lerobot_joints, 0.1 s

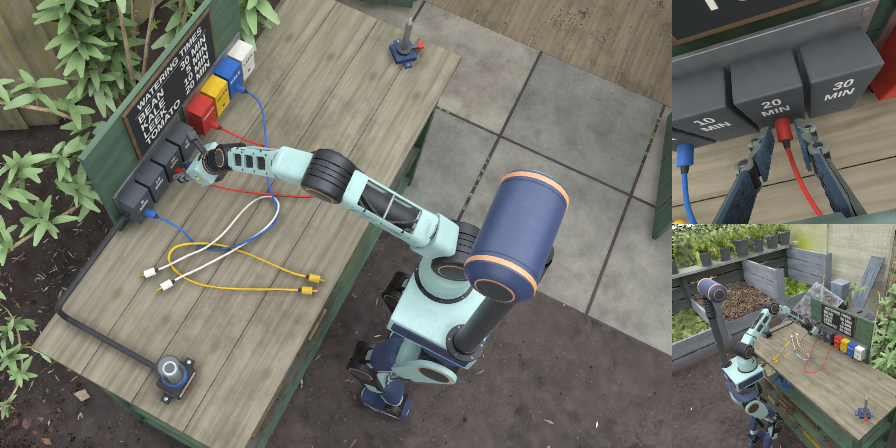R joints -15 54 -19 83 58 12 -45, 777 21 91, 61 0 -79, 0 -100 0, 31. Torso joints 389. Base. Camera 65 707 1777, 15 -40 -90, -89 -46 6
{"j1.pos": -14.6, "j2.pos": 53.9, "j3.pos": -19.3, "j4.pos": 82.9, "j5.pos": 57.7, "j6.pos": 12.2, "j7.pos": -45.3, "grip.pos": 23, "t1.pos": 388.7, "forward.pos": 0.0, "left.pos": 0.0, "turn_left.pos": 0.0}

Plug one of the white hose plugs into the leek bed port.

{"j1.pos": -15.3, "j2.pos": 52.1, "j3.pos": -19.7, "j4.pos": 84.7, "j5.pos": 57.3, "j6.pos": 12.2, "j7.pos": -45.0, "grip.pos": 23, "t1.pos": 388.8, "forward.pos": 0.3, "left.pos": 0.0, "turn_left.pos": 0.0}
